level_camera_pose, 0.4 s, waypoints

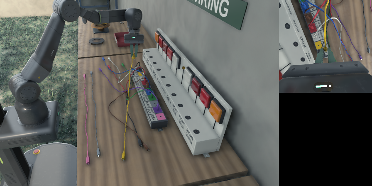R -30 568 1196, 0 98 -18, -100 0 0, 13. Base. Camera 1520, 0 58 82, 100 0 0
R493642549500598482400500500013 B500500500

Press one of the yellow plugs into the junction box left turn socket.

R506656552495585447401500510000
